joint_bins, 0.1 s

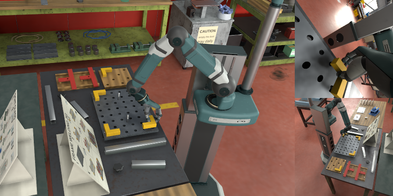R joints 99 44 113 63 148, 18 -315 64, 33 7 -94, -29 96 -3, 18, tips 15 29 124, 23 62 125, 7 62 125. Torso joints 696. Base. Camera 1268 -494 1196, -78 9 -61, 3 99 10

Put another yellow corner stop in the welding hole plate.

128 130 127 127 128 8 128 128 128 128 128 128 128 128 128 128 128 128 128
